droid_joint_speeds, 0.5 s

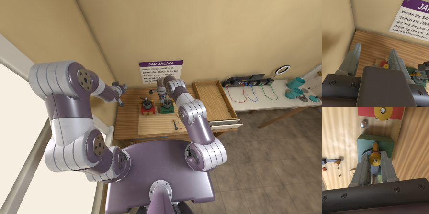R joints -13 72 15 47 0 46 88, 575 -68 1039, -1 0 -100, 97 25 -1, 24. L joints 3 7 33 116 0 -32 0, 536 216 1297, 82 5 -57, 6 -100 0, 60. Torso joints 981. Base. Camera 11 -6 1842, 52 -5 -85, -10 -100 0

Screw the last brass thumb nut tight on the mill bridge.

[0.00, 0.02, -0.01, -0.01, 0.01, 0.02, 2.03, 0.89, 0.00, 0.00, 0.00, 0.00, 0.00, 0.00, 0.00, 0.36, 0.000, 0.000, 0.000, 0.000]
